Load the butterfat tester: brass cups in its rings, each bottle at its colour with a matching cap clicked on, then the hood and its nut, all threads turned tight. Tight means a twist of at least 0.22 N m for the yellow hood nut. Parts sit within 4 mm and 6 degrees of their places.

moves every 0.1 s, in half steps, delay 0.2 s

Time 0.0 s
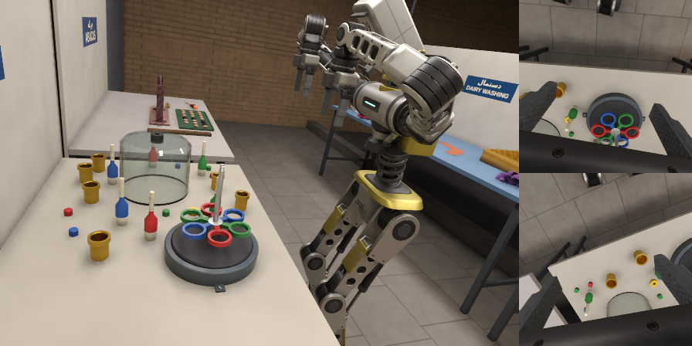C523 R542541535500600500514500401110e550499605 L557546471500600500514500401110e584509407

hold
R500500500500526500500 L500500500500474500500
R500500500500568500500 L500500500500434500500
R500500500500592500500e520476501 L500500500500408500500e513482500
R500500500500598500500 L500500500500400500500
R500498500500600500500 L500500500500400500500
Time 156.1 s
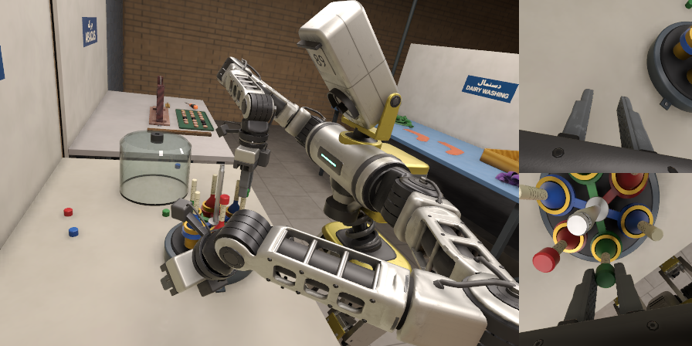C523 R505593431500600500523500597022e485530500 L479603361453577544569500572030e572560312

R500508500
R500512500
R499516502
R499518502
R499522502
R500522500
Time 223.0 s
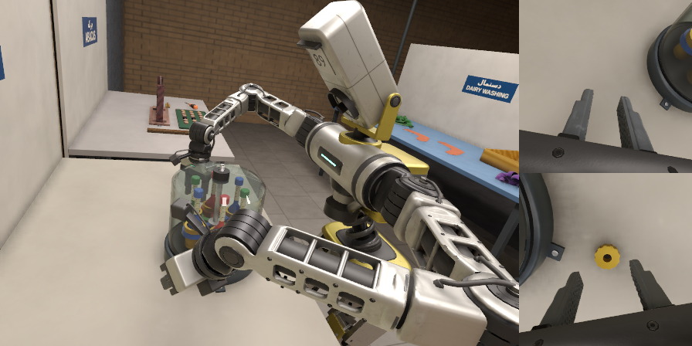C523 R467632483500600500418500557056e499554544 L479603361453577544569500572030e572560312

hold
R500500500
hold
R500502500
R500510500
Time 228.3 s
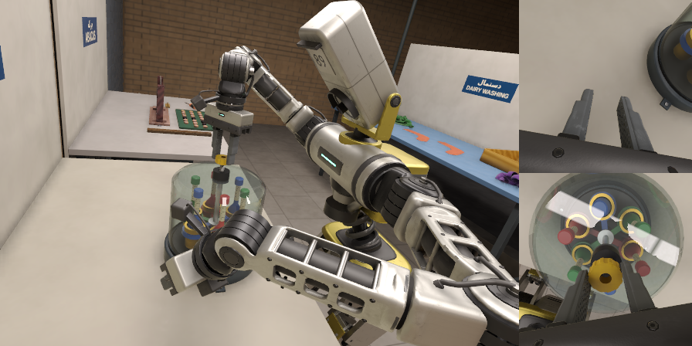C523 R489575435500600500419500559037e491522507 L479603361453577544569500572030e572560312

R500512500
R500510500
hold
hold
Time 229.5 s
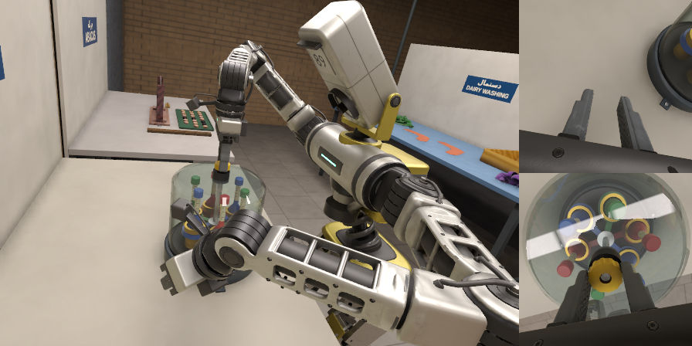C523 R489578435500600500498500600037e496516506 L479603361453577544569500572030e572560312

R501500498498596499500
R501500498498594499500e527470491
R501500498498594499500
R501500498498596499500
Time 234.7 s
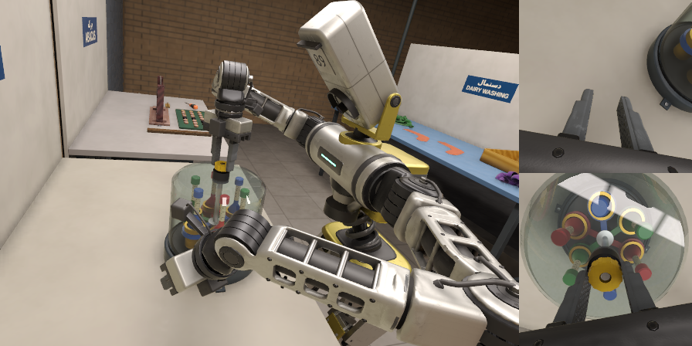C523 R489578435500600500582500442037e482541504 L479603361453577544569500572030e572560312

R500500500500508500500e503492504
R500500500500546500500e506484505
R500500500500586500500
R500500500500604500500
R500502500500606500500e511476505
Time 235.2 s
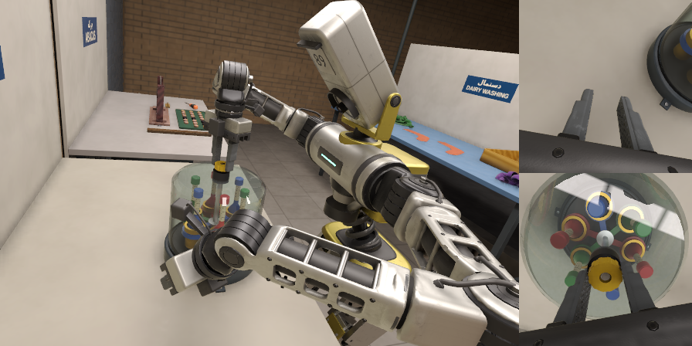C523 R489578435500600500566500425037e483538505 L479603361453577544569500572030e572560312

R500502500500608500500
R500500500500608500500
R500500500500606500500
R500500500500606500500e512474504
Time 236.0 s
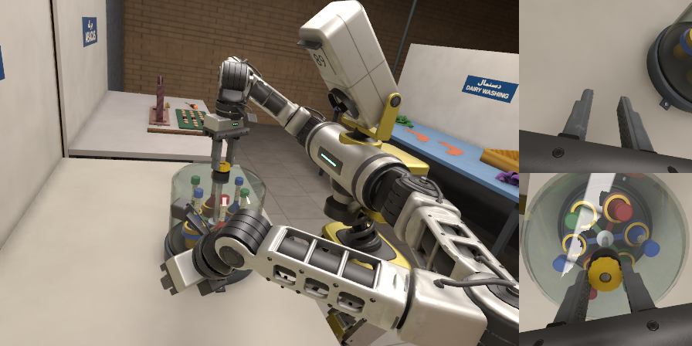C523 R489579435500600500422500437037e487529507 L479603361453577544569500572030e572560312

R500500500498608499500
R498500499500608500500e518472500
R498500499501606498500
R498500499500606500500
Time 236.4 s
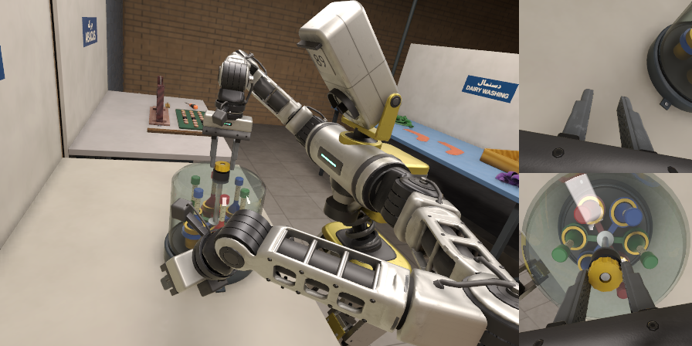C523 R489579435500600500401500513037e491523507 L479603361453577544569500572030e572560312

R498500499498608499500e521470497
R498500499498608499500
R498500499498608499500
R498500499498608499500
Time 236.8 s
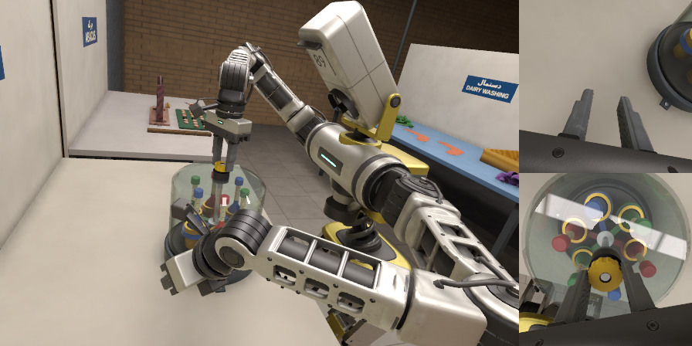C523 R489579435500600500441499581037e495516506 L479603361453577544569500572030e572560312

R498500499498608499500e527468491
R498500499498608499500
R498500499498606499500
R498500499498606499500
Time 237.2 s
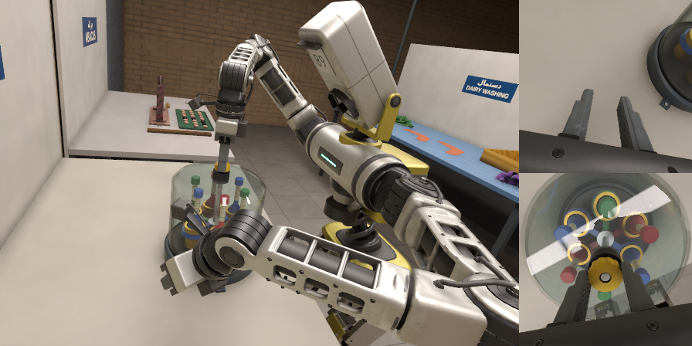C523 R489579435500600500518500598037e501510505 L479603361453577544569500572030e572560312

R498500499500608500500
R498500499500608500500e523480489
R498500499500606500500
R498500499500600500500
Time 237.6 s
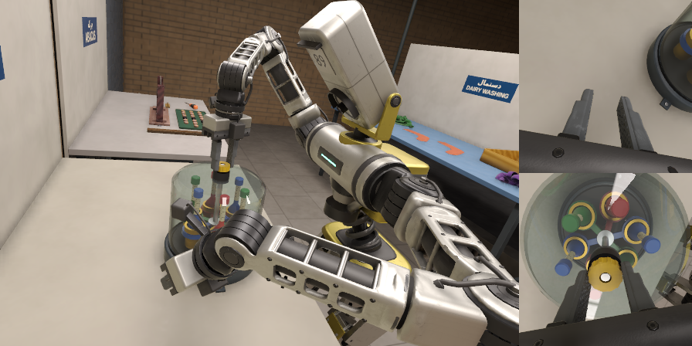C523 R489579435500600500584500555037e506505502 L479603361453577544569500572030e572560312

R498500499500562500500
R498500499500522500500
hold
hold
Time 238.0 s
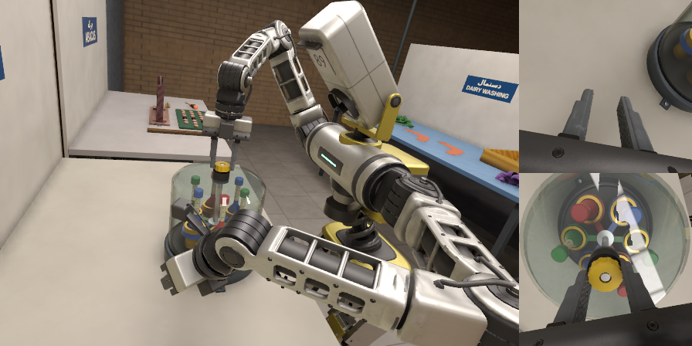C523 R489579435500600500600500500037e511501500 L479603361453577544569500572030e572560312

R498500499500498500513
hold
hold
hold
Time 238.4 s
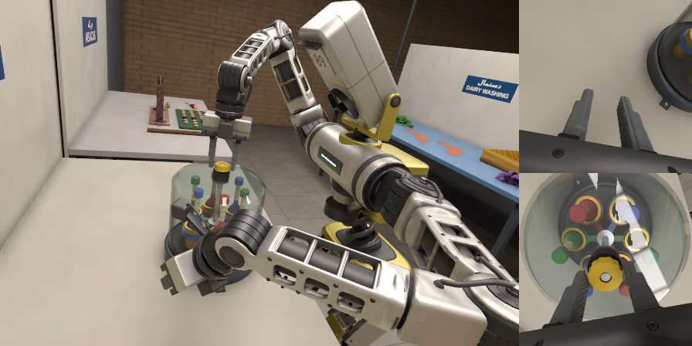C523 R489579435500600500600500499050e511501500 L479603361453577544569500572030e572560312

R502500501500492500500
R502500501500456500500
R502500501500416500500
R500500500500398500500
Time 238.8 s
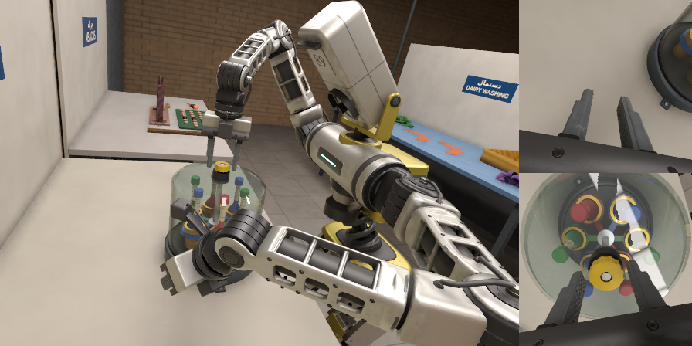C523 R489579435500600500600500506050e509502501 L479603361453577544569500572030e572560312

R500500500499394502500
R500500500499394502500
R500502500500394500500
R498502499500394500500
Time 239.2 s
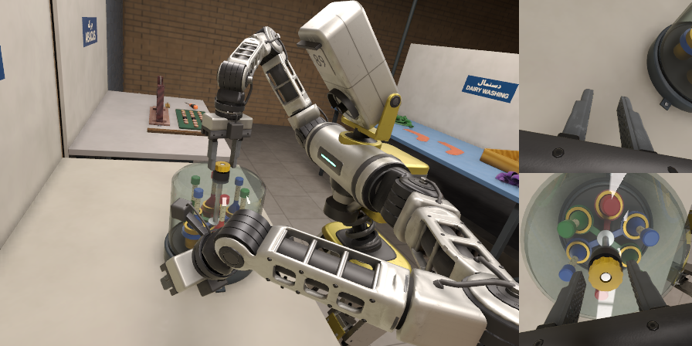C523 R489579435500600500568500573050e501509505 L479603361453577544569500572030e572560312

R498500499500394500500e477526506
R500500500500394500500
R502500501500394500500
R500500500499396502500
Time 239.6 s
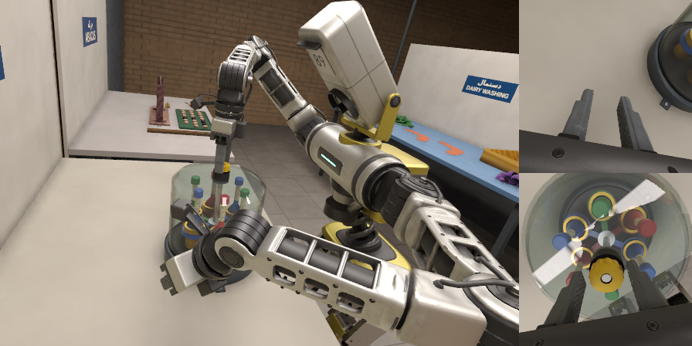C523 R489579435500600500494500600050e496516506 L479603361453577544569500572030e572560312

R500500500499396502500
R500500500500394500500e484524501
R500502500500394500500
R500500500500394500500
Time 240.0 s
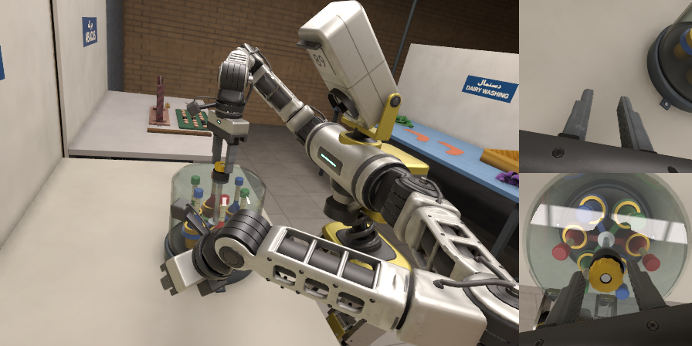C523 R489579435500600500425500566050e491522507 L479603361453577544569500572030e572560312

R500500500500394500500
R500500500499394502500e487522498
R500500500500394500500
R500500500500394500500
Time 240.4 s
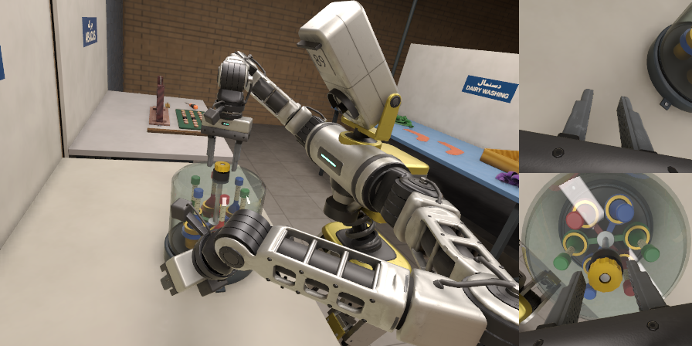C523 R489579435500600500400500492050e488528507 L479603361453577544569500572030e572560312

R500502500500394500500e488522496
R500502500499394502500
R502500501500394500500
R499500502500394500500
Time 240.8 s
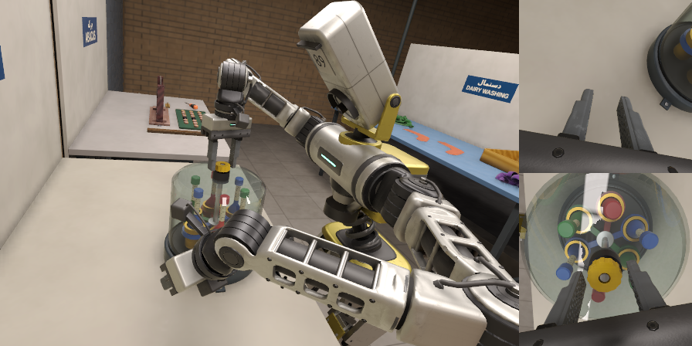C523 R489579435500600500436500423050e485533506 L479603361453577544569500572030e572560312

R500500500500394500500e491520496
R500500500500396500500
R500500500500394500500
R500500500500394500500e494516495
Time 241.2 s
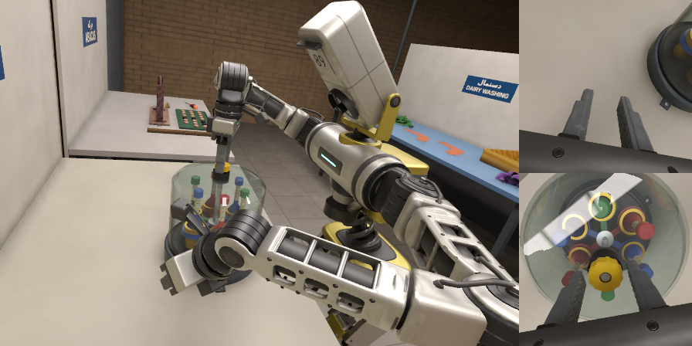C523 R489579435500600500511500401050e483538506 L479603361453577544569500572030e572560312

R500500500499402502500e499504497
R501500498499438502500
hold
R500500500
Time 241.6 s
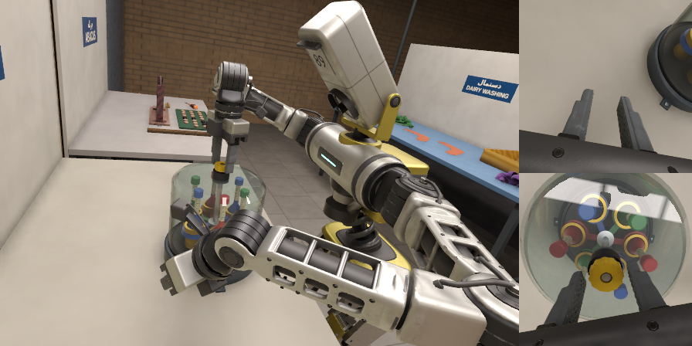C523 R489579435500600500574500433050e482541505 L479603361453577544569500572030e572560312

R500500500500500500460
R500500500500500500460
R500500500500500500460
R500500500500500500490
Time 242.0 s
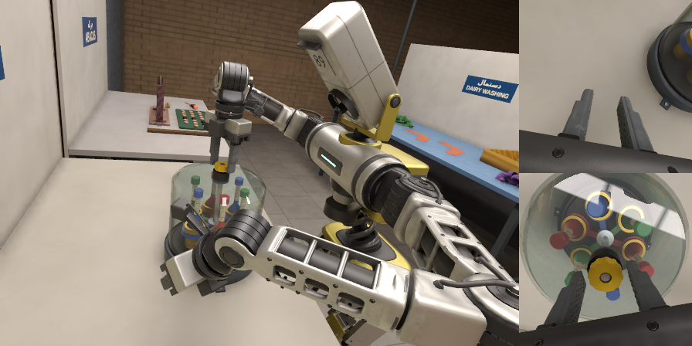C523 R489579435500600500577500436038e482541505 L479603361453577544569500572030e572560312

R500500500500508500490
R500500500500546500490
R500500500500586500500e508478506
R500500500501604498500
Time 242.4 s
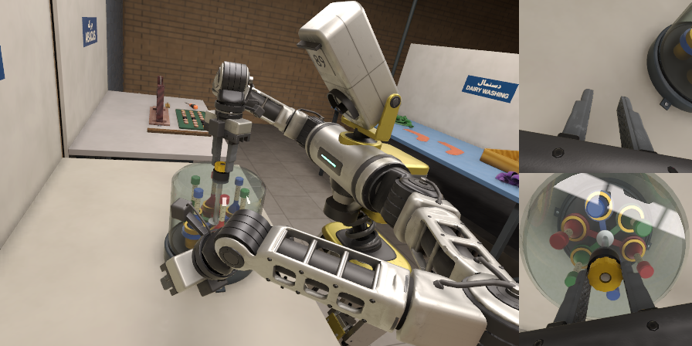C523 R489579435500600500573500431037e482540505 L479603361453577544569500572030e572560312

R500500500501606498500
R500500500500606500500e511476505
R500500500500608500500
R500500500500608500500
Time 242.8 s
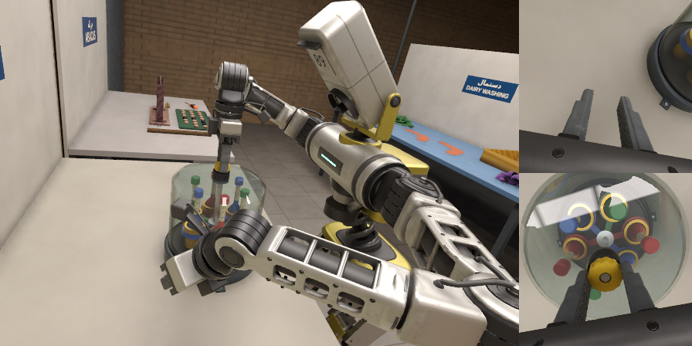C523 R489579435500600500505500400037e484535506 L479603361453577544569500572030e572560312

R500500500500608500500e512476504
R500500500500608500500
R500500500500608500500
R500500500500606500500e515472501
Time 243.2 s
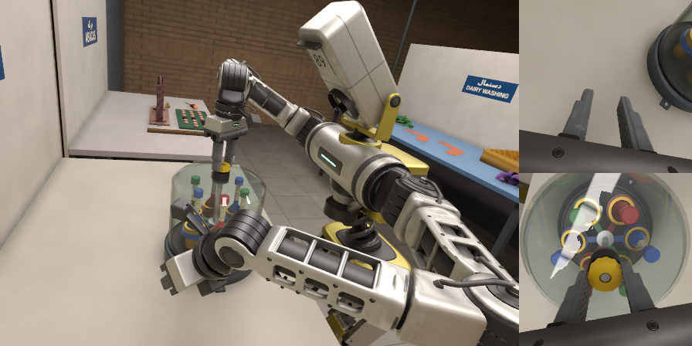C523 R489579435500600500431500428037e487530507 L479603361453577544569500572030e572560312

R501500498500606500500
R499500497500608500500
R499500497498608499500e518474500
R498500499498608499500
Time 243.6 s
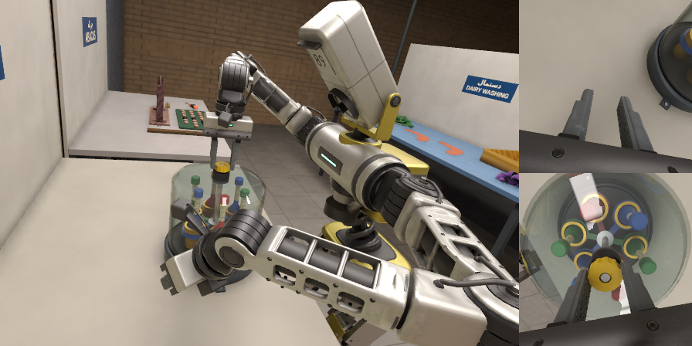C523 R489579435500600500400500500037e490524507 L479603361453577544569500572030e572560312

R498500499500608500500
R498500499500606500500e520470496
R498500499498606499500
R498500499498608499500
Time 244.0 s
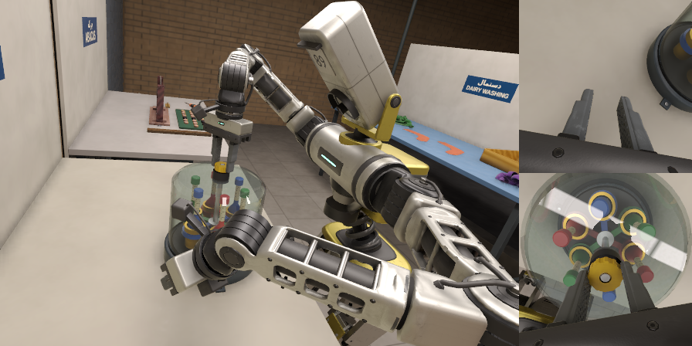C523 R489579435500600500431499572037e494518507 L479603361453577544569500572030e572560312

R498500499498608499500e526470493
R498500499498608499500
R498500499498608499500
R498500499498608499500
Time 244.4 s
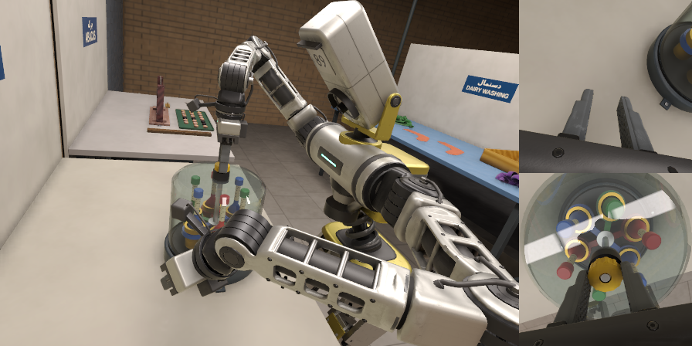C523 R489579435500600501505500600037e499512505 L479603361453577544569500572030e572560312

R498500499500606500500e533468487
R498500499500606500500
R498500499500608500500
R498500499500608500500
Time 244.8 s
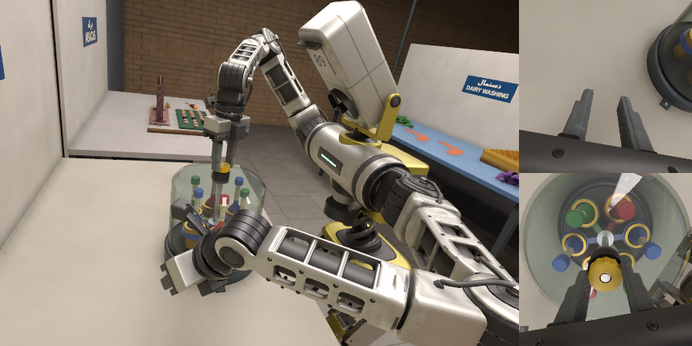C523 R489579435500600500575500566037e506505502 L479603361453577544569500572030e572560312

R498500499500600500500
R498500499500562500500
R498500499500522500500
hold
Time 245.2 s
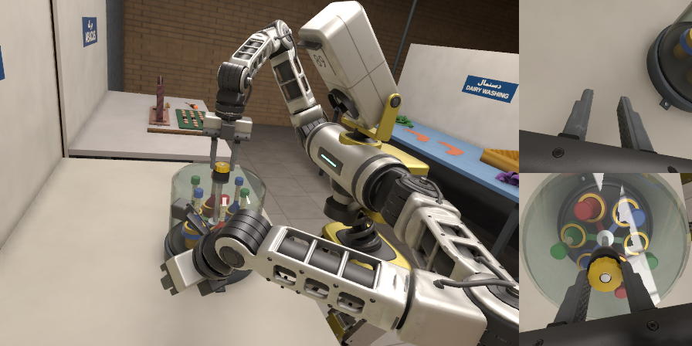C523 R489579435500600500600500497037e513500499 L479603361453577544569500572030e572560312

hold
R500500500500498500514
hold
R500500500
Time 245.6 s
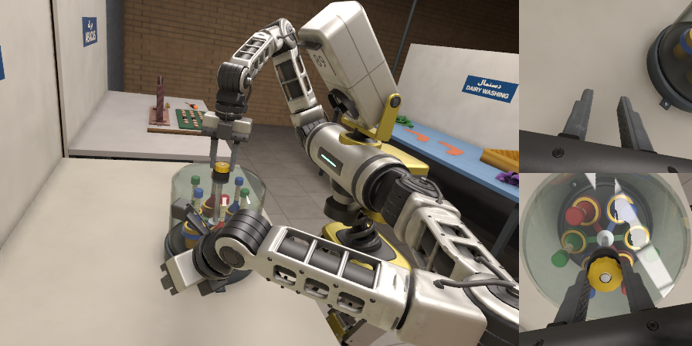C523 R489579435500600500600500492037e513500498 L479603361453577544569500572030e572560312

hold
R500500500500474500500
R500500500500432500500
R500500500500404500500
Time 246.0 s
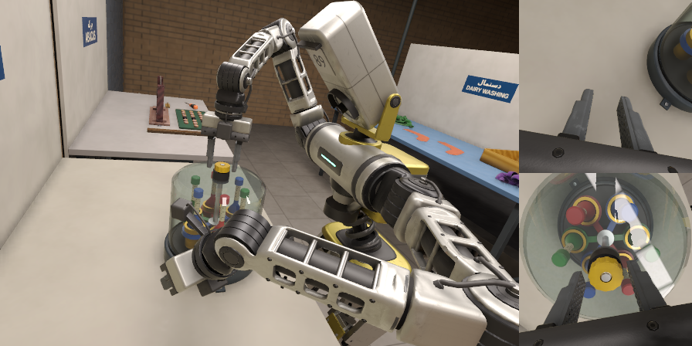C523 R489579435500600500600500495051e512500499 L479603361453577544569500572030e572560312

R500500500500394500500
R500500500499394502500e470526516
R500500500499394502500
R502500501502394501500
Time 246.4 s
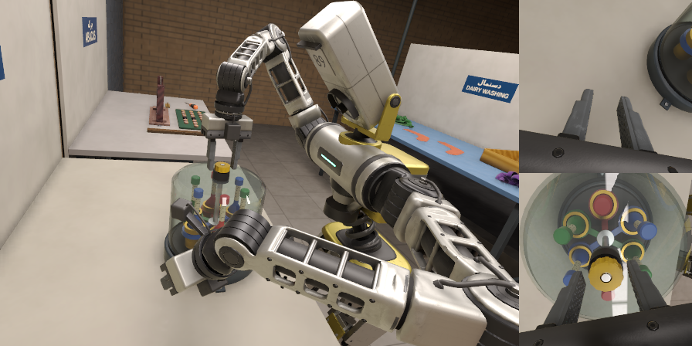C523 R489579435500600500579500562051e504507503 L479603361453577544569500572030e572560312

R500502500502394501500
R500500500500392500500
R500500500500392500500e478528509
R500500500500394500500
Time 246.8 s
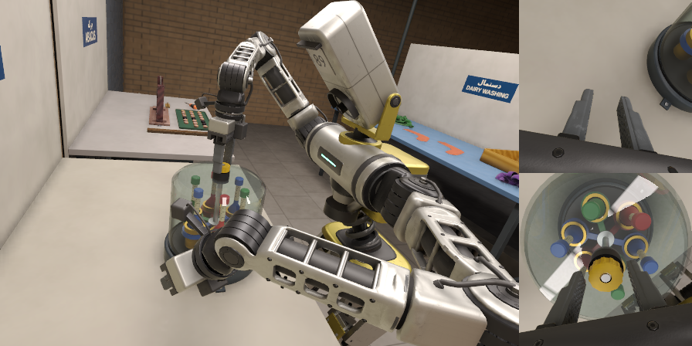C523 R489579435500600500510500599051e498514506 L479603361453577544569500572030e572560312

R500500500500394500500
R500500500500394500500
R500502500500394500500e482524505
R500502500500394500500
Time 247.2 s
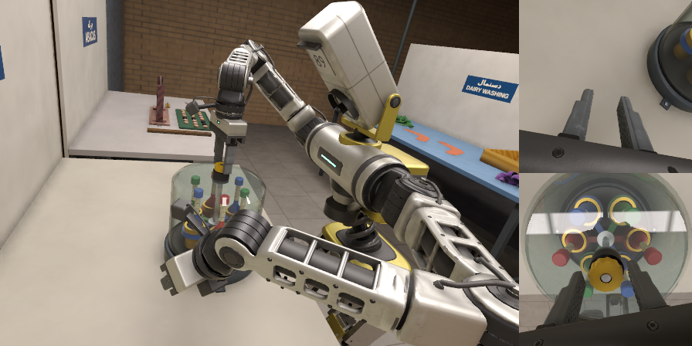C523 R489579435500600500435500576051e493520507 L479603361453577544569500572030e572560312

R500500500500392500500
R499500502500392500500
R500500500500394500500e486522502
R500500500500394500500
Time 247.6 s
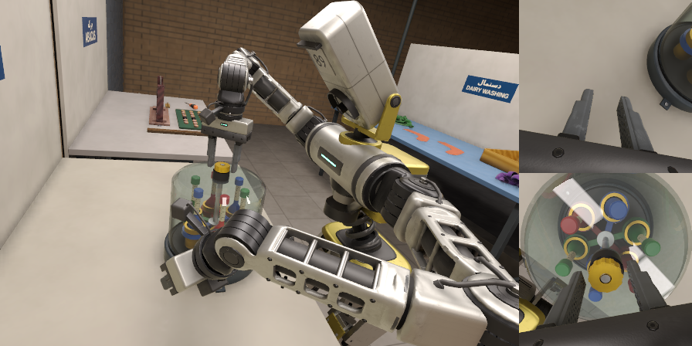C523 R489579435500600500400500506051e489526507 L479603361453577544569500572030e572560312

R500500500500392500500
R500502500500392500500e489524499
R500500500500394500500
R500500500500394500500
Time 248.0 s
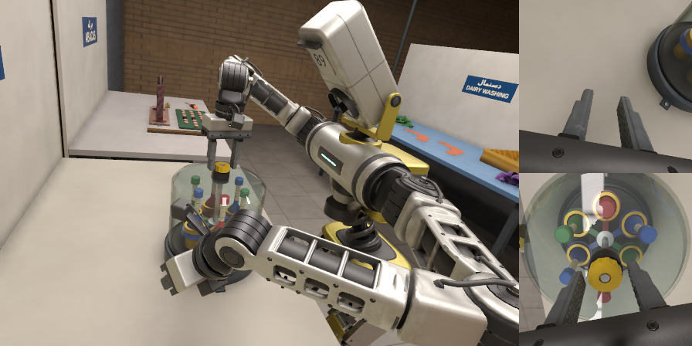C523 R489579435500600500427500432051e486531507 L479603361453577544569500572030e572560312

R500500500500394500500e488522496
R500500500500394500500
R500500500500392500500
R500502500500392500500e493520496
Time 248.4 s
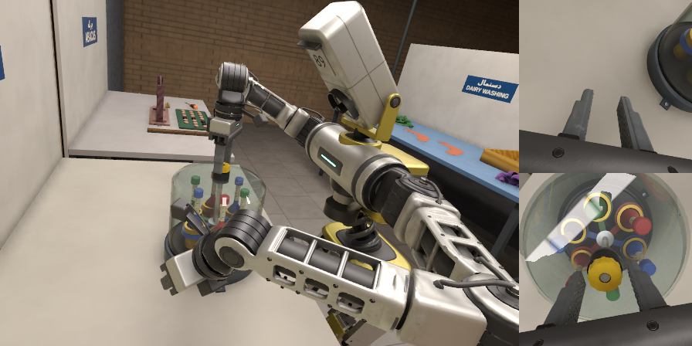C523 R489579435500600500498500400051e484536506 L479603361453577544569500572030e572560312

R500500500500394500500
R500500500500418500500
R500500500500460500500
hold
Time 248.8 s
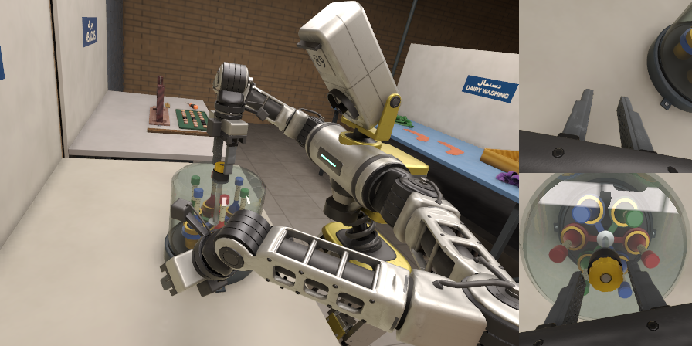C523 R489579435500600500569500428051e482541505 L479603361453577544569500572030e572560312

hold
R500500500500500500460
R500500500500500500460
R500500500500500500464
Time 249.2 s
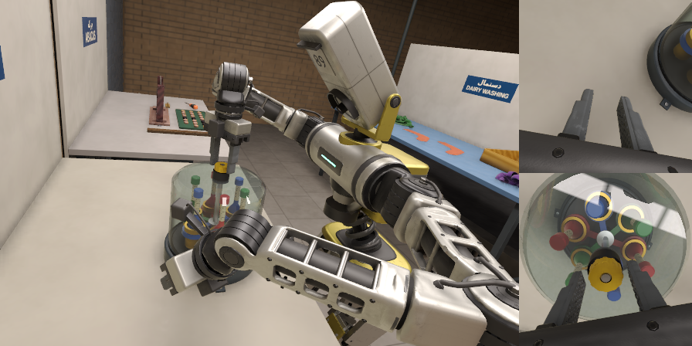C523 R489579435500600500576500435045e482541505 L479603361453577544569500572030e572560312

hold
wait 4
R500500500500546500500
R500500500500590500500e508478506
R500500500500604500500
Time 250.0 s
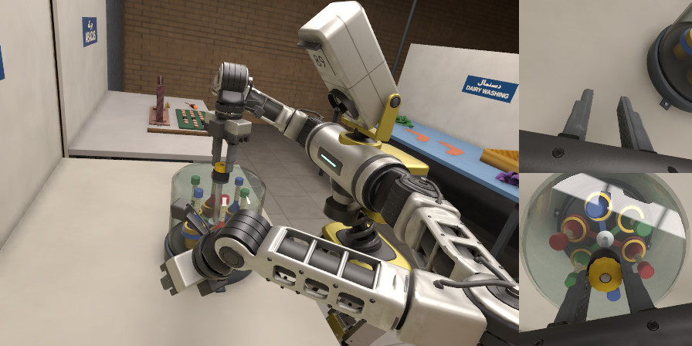C523 R489579435500600500567500426036e482540505 L479603361453577544569500572030e572560312

R500500500500606500500
R500500500500608500500e511476505
R500500500500608500500
R500500500501606498500
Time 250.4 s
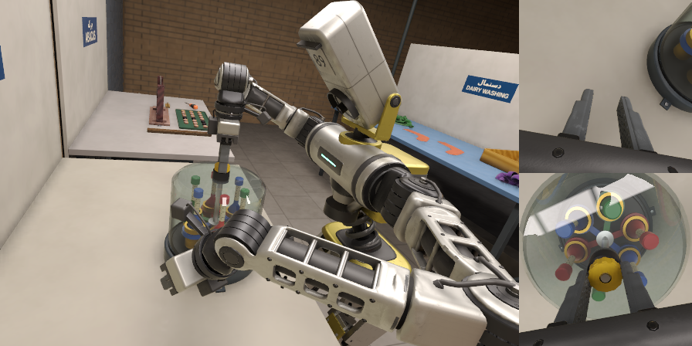C523 R489579435500600500494500400036e484535506 L479603361453577544569500572030e572560312

R500500500501606498500e512476504
R500500500500606500500
R500500500500608500500
R500500500501608498500e513474502
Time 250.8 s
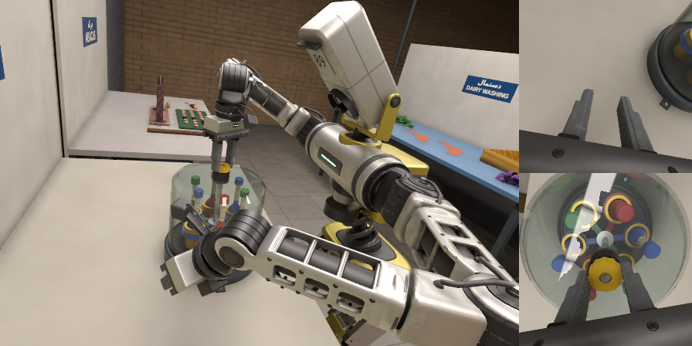C523 R489579435500600500424500435036e487530507 L479603361453577544569500572030e572560312

R500500500501606498500
R500500500498606499500
R498500499498606499500e518474500
R498500499499606497500
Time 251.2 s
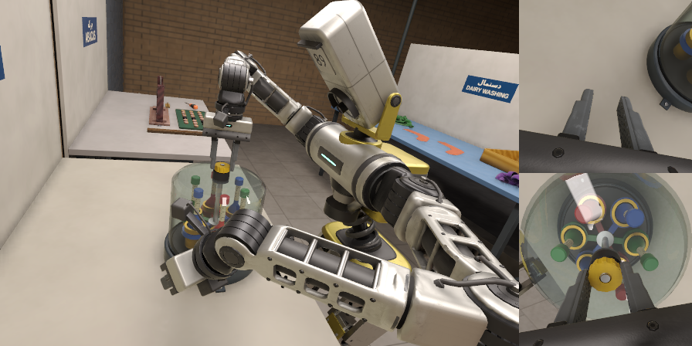C523 R489580435499600500400499510036e489525507 L479603361453577544569500572030e572560312

R498500499499608497500
R498500499498608499500
R498500499498606499500e522470495
R498500499498606499500
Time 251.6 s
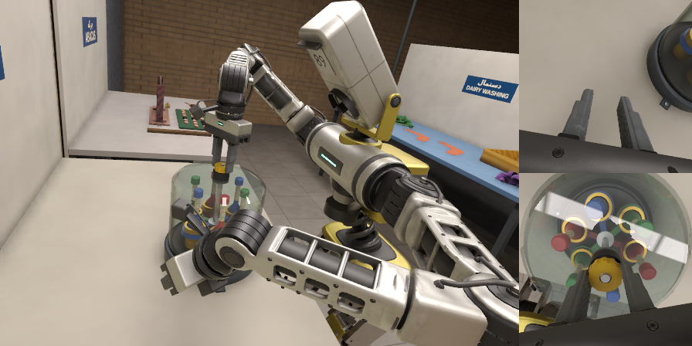C523 R489580435499600500438499579036e493519507 L479603361453577544569500572030e572560312

R498500499498608499500
R498500499498608499500
R498500499498606499500e529470492
R498500499498606499500
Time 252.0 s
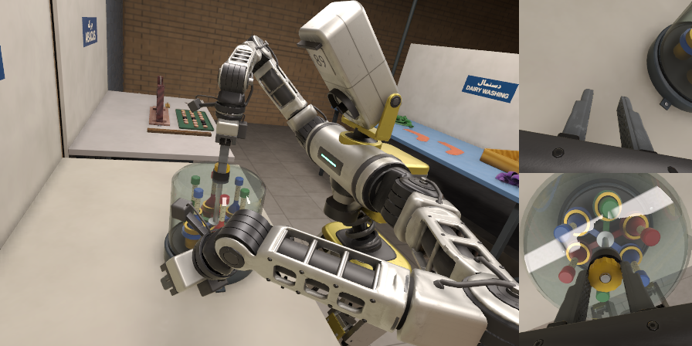C523 R489580435500600501514499599036e498513505 L479603361453577544569500572030e572560312

R498500499498604499500
R498500499498588499500
R498500499498568499500
R498500499499550502500
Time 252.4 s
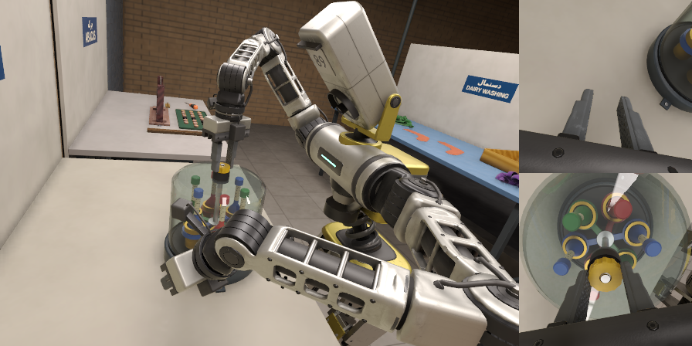C523 R489580435500600500577499563036e505506503 L479603361453577544569500572030e572560312

R498500499499536502500
R498500499500528500500
R498500499500524500500
hold
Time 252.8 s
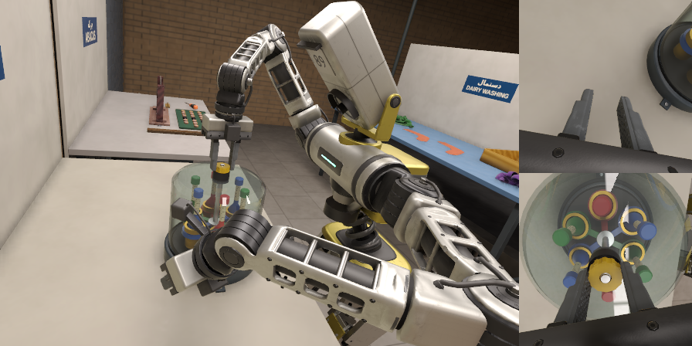C523 R489580435500600500592500539036e507504502 L479603361453577544569500572030e572560312

hold
R499500497500506500520
hold
hold
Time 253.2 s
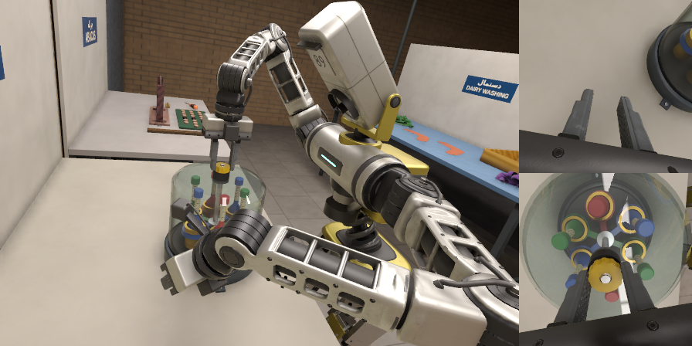C523 R489580435500600500594500535036e507504501 L479603361453577544569500572030e572560312

hold
hold
hold
R502484501
